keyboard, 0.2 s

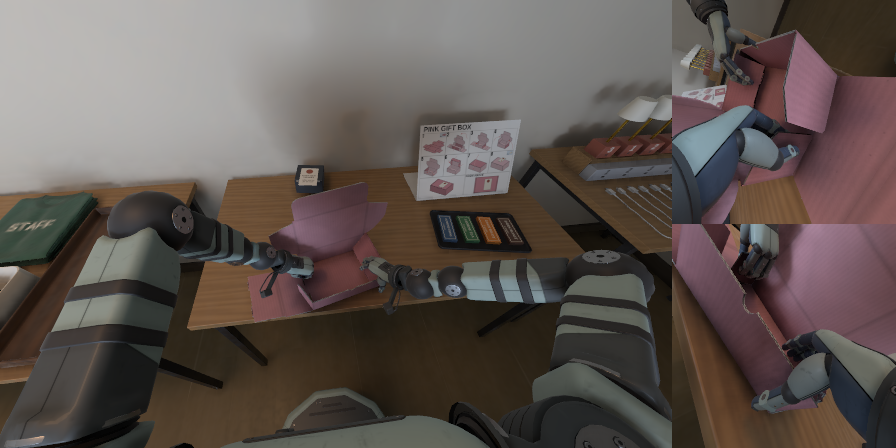R 112 670 351, -13 98 15, -59 -19 78, 75, tips 13 -4 104, 17 83 105, 3 83 105, -9 82 102. L -104 682 365, -9 97 22, -99 -6 -14, 0, tips 13 -31 103, 17 -41 104, 5 -40 103, -10 -45 100. Base. Camera 1516, 0 76 65, 100 0 0

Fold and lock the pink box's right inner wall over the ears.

R> a2 w5 x1
